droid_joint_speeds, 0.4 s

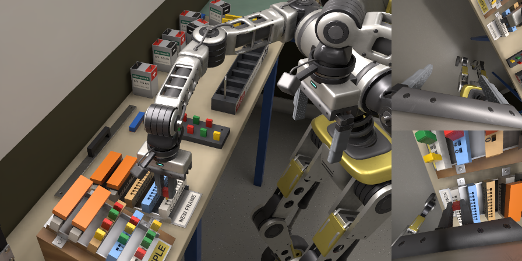R joints 90 -9 -95 47 -86 87 5, 521 67 946, 0 0 -100, 77 -63 0, 17. L joints -4 128 40 111 -42 101 -138, 298 272 1221, 0 0 -100, 0 -100 0, 110. Torso joints 416. Base. Camera 688 782 1735, -24 -73 -64, -95 32 0

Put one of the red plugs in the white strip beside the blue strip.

[-0.08, -0.02, -0.04, -0.04, -0.03, -0.07, -0.02, 1.00, -0.01, 0.00, 0.00, -0.01, 0.00, 0.00, 0.00, 0.00, 0.000, 0.000, 0.000, 0.000]
